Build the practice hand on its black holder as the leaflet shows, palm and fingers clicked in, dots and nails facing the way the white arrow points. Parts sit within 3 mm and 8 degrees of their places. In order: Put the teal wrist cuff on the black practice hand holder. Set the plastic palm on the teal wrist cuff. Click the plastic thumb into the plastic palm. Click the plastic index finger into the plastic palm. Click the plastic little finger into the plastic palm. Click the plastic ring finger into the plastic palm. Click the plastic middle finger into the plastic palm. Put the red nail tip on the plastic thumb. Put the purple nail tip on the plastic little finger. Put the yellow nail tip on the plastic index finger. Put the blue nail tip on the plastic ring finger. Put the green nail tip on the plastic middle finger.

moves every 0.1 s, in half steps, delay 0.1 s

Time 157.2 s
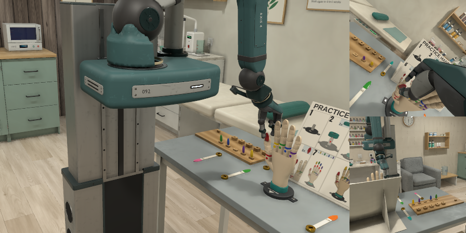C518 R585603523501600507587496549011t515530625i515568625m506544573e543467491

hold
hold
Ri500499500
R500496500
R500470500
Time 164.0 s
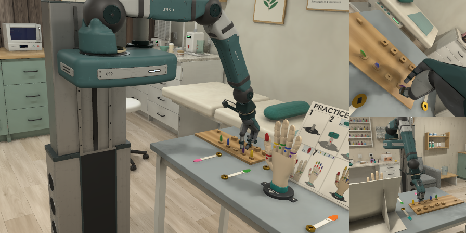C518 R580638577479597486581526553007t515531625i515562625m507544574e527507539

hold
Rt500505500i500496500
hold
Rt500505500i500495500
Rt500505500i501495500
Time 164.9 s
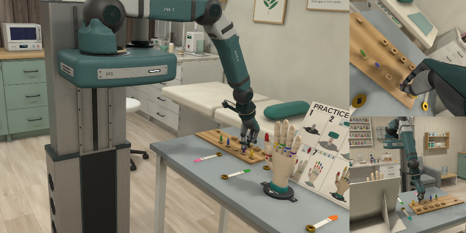C518 R580638577479597486581526553000t515539625i516555626m507544574e527507539

Rm500500497
hold
Rm500500497
Rt501503499m500500497
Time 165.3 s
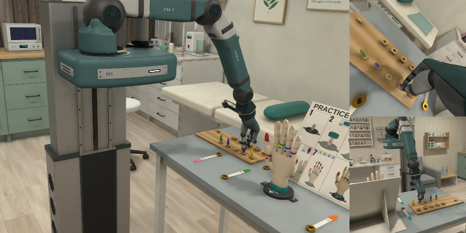C518 R580638577479597486581526553000t515540624i516555625m507544572e527507539

hold
R498492500
R498478500500502500500
R496456498502502498500
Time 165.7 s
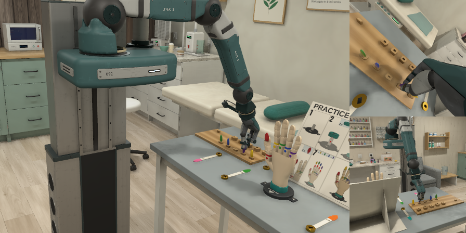C518 R580637577479597486581526553000t515540624i516555625m507544569e527506539

R491432493504502496500
R485416489505500492500
R481408488505500490500
R479404488505500490500
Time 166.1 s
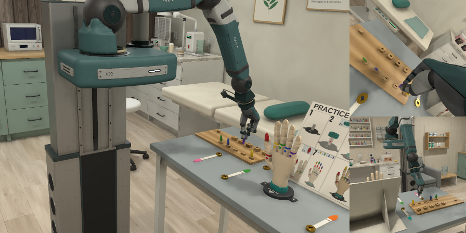C518 R578624576482598489582521553000t515540624i516555625m507544569e526492538

R479402488505500490500
R481402488505500490500
R481402486505500492500
R481402486507500491500
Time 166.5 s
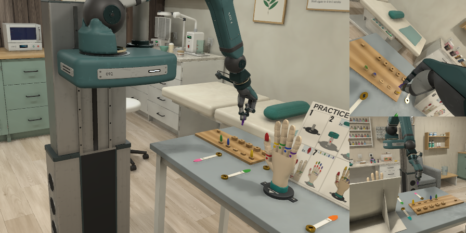C518 R574603574490599494584512554000t515540624i516555625m507544569e519472534

R479404488507500491500
R469412483507500491500
R452424477507500491500
R444446473507498491500
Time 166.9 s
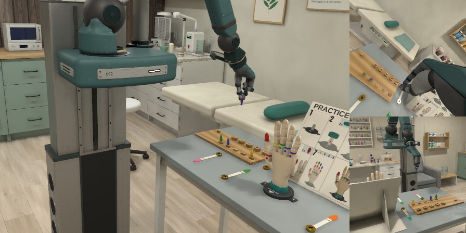C518 R569582570498600499584502554000t515540624i516555625m507544569e509454527

R446472475505498492500
R459490484502498496500
hold
R496500500
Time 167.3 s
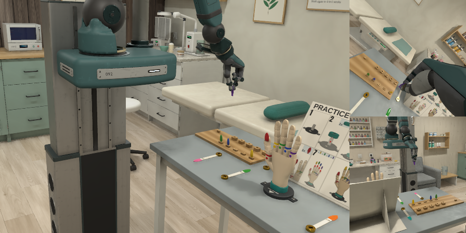C518 R559574566504600503584495555000t515540624i516555625m507544569e500445523

hold
hold
B503500500
B510500500
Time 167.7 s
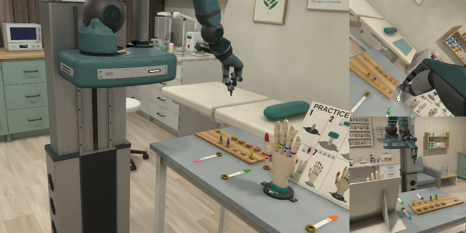C518 R558574566504600503584495555000t515540624i516555625m507544569e500445523

B522500500
B533500500
B543500500
B552500500
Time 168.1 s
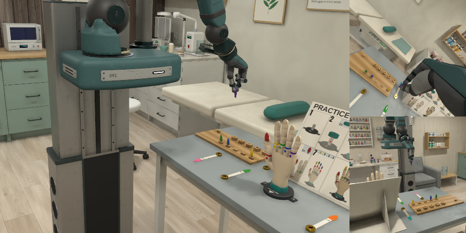C518 R563574559504600503584495555000t515540624i516555625m507544569e505445515

B559500500
B563500500
B565500500
R500500500 B565500500
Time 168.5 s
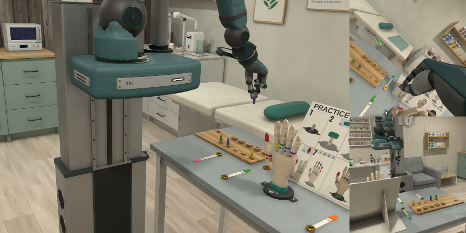C518 R576574538504600503584495555000t515540624i516555625m507544569e518445495

B564500499
B560500499
B554500500
B546500500
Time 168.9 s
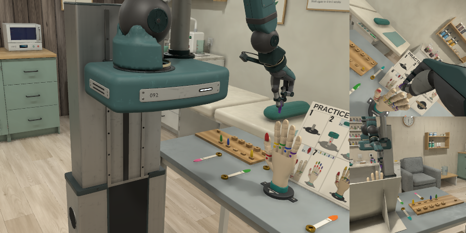C518 R592574514504600503584495555000t515540624i516555625m507544569e533445472

B537500500
B526500500
B514500500
R498500502
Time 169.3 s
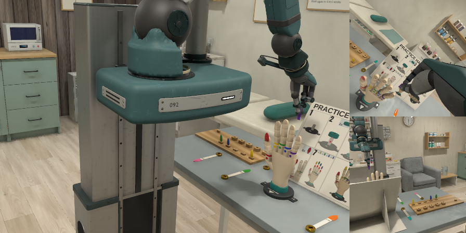C518 R601574500504600503584495555000t515540624i516555625m507544569e542445458

hold
hold
hold
hold
